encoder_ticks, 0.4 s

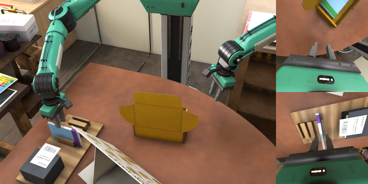R joints 73 27 -78 47 76 -82 -65, 776 -311 150, 0 0 -100, 99 -10 0, 25. L joints 91 59 -110 111 89 -64 -5, 531 282 202, 2 -17 -99, -83 -56 8, 32. Torso joints 704. Base. Camera 1429 283 1011, -70 -26 -67, -29 96 -7
2873,2354,1155,2581,2915,1120,1312,25,3088,2718,800,3307,3063,1318,1989,32,704,0,0,2048

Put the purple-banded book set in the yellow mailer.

2839,2324,1160,2516,2902,1163,1281,25,3088,2719,800,3308,3062,1318,1989,32,704,0,0,2048
